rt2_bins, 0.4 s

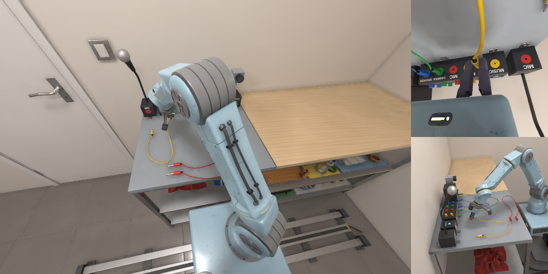R 598 254 74, 47 2 -88, -3 100 0, 11. Camera 17 170 535, 65 -12 -75, -18 -98 0

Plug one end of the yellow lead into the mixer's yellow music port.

0 163 97 112 128 128 120 255
